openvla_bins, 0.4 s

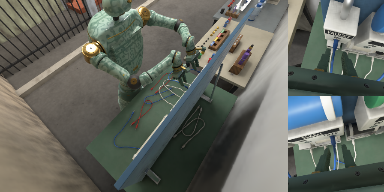R 278 -93 946, 44 69 57, -64 69 -35, 30. L 393 -216 1013, 47 71 53, -63 69 -36, 30. Base. Camera 1859, -6 -51 -86

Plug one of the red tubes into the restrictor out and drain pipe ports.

52 124 121 147 107 139 69 54 107 132 154 99 144 69 128 128 128
